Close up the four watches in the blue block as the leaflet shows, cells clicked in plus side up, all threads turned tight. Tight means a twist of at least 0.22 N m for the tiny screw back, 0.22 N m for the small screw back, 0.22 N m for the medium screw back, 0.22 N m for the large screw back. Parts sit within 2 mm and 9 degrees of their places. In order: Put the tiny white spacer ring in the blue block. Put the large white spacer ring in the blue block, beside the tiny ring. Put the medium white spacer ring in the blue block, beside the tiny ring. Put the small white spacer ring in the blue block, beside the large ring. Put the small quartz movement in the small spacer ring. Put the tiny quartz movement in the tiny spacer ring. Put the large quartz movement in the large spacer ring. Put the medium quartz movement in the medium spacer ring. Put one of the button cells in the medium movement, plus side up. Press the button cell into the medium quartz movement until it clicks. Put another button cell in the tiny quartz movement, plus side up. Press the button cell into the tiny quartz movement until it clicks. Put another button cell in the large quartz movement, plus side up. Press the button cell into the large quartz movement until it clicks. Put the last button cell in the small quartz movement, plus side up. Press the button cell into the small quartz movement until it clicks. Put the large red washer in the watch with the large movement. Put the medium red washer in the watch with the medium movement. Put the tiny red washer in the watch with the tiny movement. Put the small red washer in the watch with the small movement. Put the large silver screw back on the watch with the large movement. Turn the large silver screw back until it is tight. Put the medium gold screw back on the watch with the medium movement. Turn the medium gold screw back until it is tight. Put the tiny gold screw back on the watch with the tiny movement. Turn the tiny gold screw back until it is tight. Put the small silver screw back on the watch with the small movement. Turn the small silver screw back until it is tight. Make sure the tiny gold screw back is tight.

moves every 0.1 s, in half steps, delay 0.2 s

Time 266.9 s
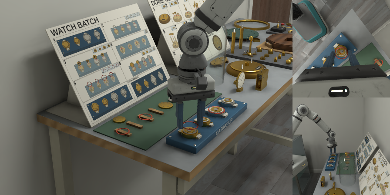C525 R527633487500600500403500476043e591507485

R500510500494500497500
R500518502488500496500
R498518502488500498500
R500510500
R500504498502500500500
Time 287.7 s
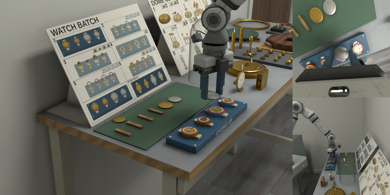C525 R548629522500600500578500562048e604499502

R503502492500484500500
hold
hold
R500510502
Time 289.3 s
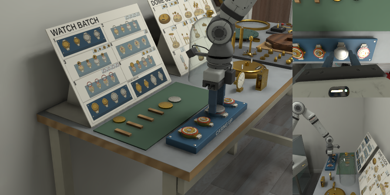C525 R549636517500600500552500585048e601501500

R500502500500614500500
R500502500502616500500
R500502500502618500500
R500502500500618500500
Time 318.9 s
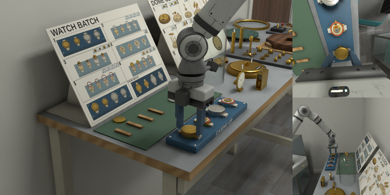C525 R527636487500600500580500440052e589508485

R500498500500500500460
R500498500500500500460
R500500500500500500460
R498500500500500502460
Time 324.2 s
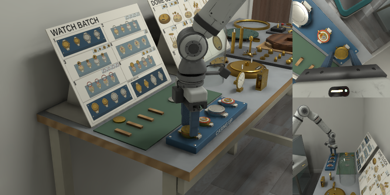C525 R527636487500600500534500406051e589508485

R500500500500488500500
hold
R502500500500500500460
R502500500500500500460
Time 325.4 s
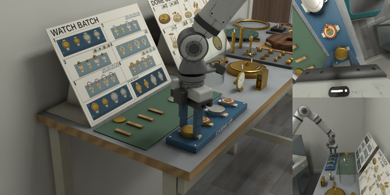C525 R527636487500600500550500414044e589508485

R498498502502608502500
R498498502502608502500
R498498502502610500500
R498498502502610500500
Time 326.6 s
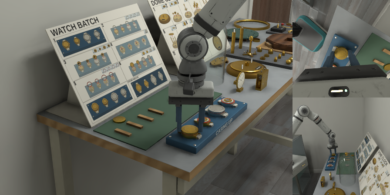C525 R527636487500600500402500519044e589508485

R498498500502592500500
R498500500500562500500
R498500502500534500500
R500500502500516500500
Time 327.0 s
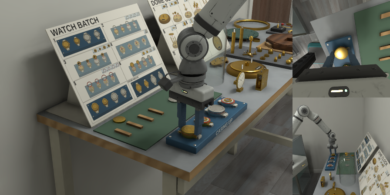C525 R527636487500600500436500577044e589508485

hold
hold
R500500502500514500500
R500500502500524500500
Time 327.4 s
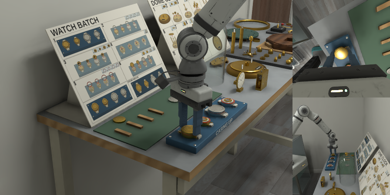C525 R527636487500600500444500583044e589508485

R500500502502520500500
hold
hold
R498500502500502502500
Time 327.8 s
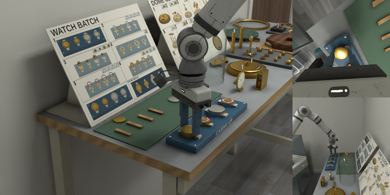C525 R527636487500600500453500588044e589508485

hold
hold
R498500502500502500510
R498500502500502500508
hold
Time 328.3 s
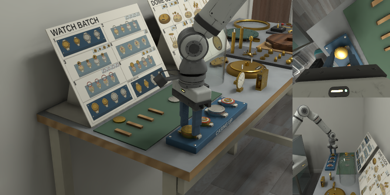C525 R527636487500600500454500589044e589508485

hold
hold
hold
R502500498500500500460
R502500498500502500460
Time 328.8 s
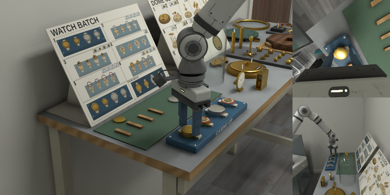C525 R527636487500600500455500589052e589508485

R502500500502512500460
R502500500500520500490
R500500500500516500490
R500500500500508500490
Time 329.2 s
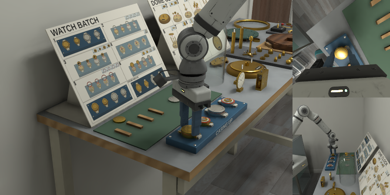C525 R527636487500600500458500591044e589508485

hold
hold
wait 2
R500500500500502500510
R500500500500502500508
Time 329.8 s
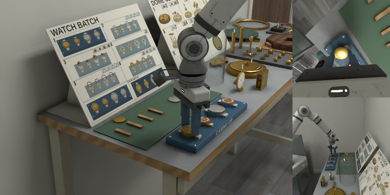C525 R527636487500600500463500593044e589508485

hold
hold
hold
hold
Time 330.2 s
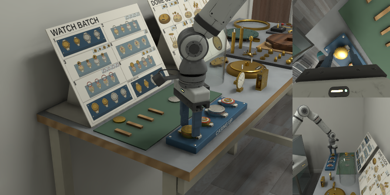C525 R527636487500600500464500593052e589508485

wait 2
R500486500
R496474501500496500492
R474474515500468500500
R450482532500436500500
R421492548498410500500
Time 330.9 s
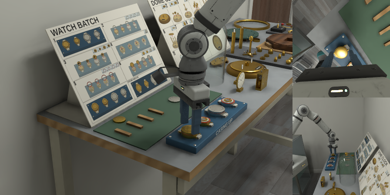C525 R527634487500600500463500593052e591507485

R408496557498396500500
R402500560500388500500
R399506562500384502500
R400512560498384502500
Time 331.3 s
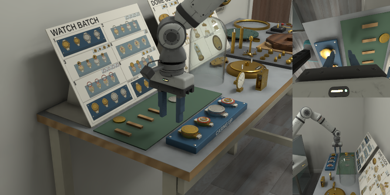C525 R512631496500600500418501558044e584513489

R402516560498386502500
R410522555500390502500
R423526547500396502500
R443528533500408502500
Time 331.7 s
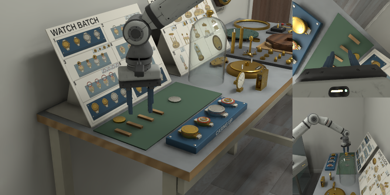C525 R492633509500600499402500479044e572529496

R465526522500426502500
R485516510500458502500
R496506501500484500500
hold
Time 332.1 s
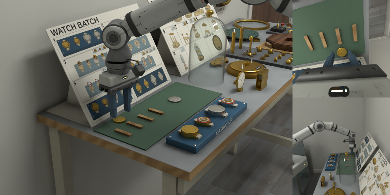C525 R480639517500600500435500424044e564544500

hold
hold
R500498500
R500504500
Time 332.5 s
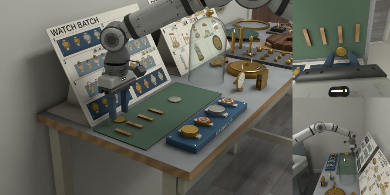C525 R479640517500600500441500419044e563546501

R500516500
R500522500
R500518500
R500510500
hold
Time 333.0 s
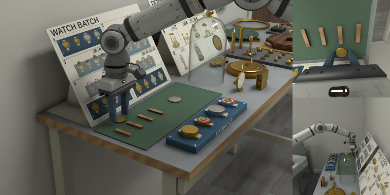C525 R479642517501600500441500419044e563547501

hold
R500500500502500502460
R500500500502500502460
R500498498500500500460
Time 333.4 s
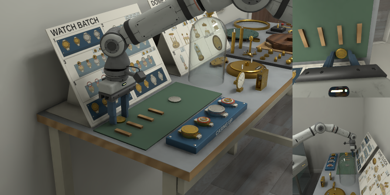C525 R479644517500600500441500419044e563548501

R500498500500500500460
hold
hold
hold
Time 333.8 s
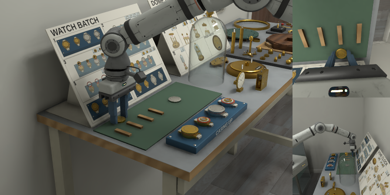C525 R479644517500600500441500419036e563547501

hold
R500486500
R502474498500496500500
R513464496498468500500
R527462493498436500500
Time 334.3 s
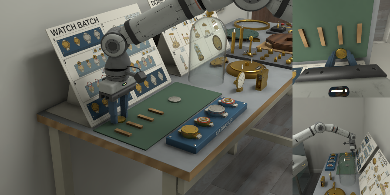C525 R479643517500600500441500419036e563547500

R546460490500410500500
R562464486500394500500
R571470483500388500500
R575476483500386498500
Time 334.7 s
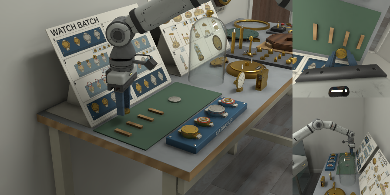C525 R484635516499600500477500403036e567537500

R577482482500386498500
R577486482498386500500
R577490482498386500500
R577492484500386500500
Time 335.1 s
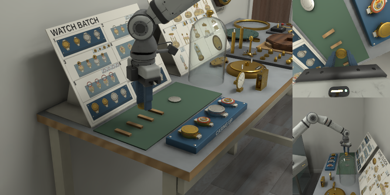C525 R499630512500600500555500416036e577522497

R577496482500384500500
R579496482500384500500
R579498482500386498500
R577500482500386498500
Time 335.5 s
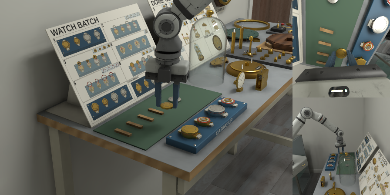C525 R515629508499600500599501483036e587511495

R571504483498390500500
R562506486498396500500
R548506490498410500500
R531506492500426500500
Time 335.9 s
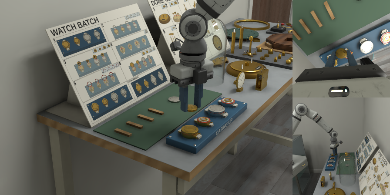C525 R529629504500600501585500552036e596504493

R517504496500456500500
hold
hold
hold
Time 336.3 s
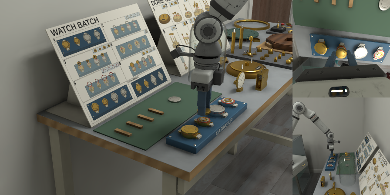C525 R538630502499600500539500592036e599501492

R500510500
R500520500
R500522500
R500516500
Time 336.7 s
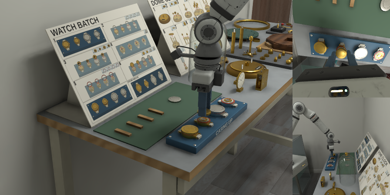C525 R538631502500600500539500592036e599502492

R500512500
R500510500
R500508500
R500506500
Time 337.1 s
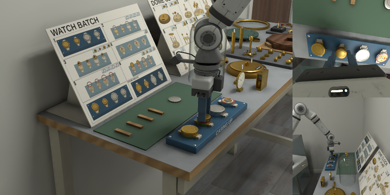C525 R538635502500600500539500592036e596503493

R500504500
hold
hold
R500502500500546498500
R500502500500592498500
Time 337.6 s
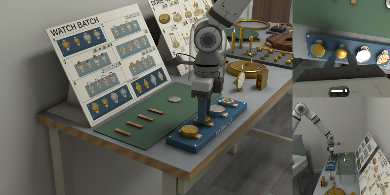C525 R538636502499600500539500592036e595504493

R500502500502614500500
R500502500502616500500
R500502500502616498500
R500502502500616498500
